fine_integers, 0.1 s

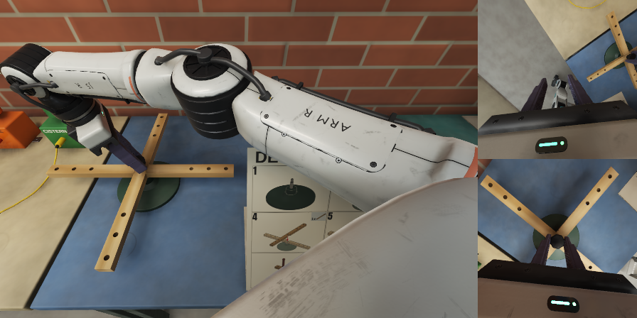R 570 -6 103, 0 -25 -97, -100 -1 0, 34. L 380 330 345, 0 0 -100, 53 -85 0, 54. Base. Head -31 48. Camera 137 -40 508, 57 -34 -74, -52 -86 0
57030,-580,10310,20980,-20705,2695,3357,37983,32984,34476,30165,8702,54,5441,0,0,0,-5419,8393

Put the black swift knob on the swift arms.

57115,-627,10109,21020,-20664,2711,4458,38040,32979,34452,30166,8705,42,5441,-3,-3,2,-5415,8392
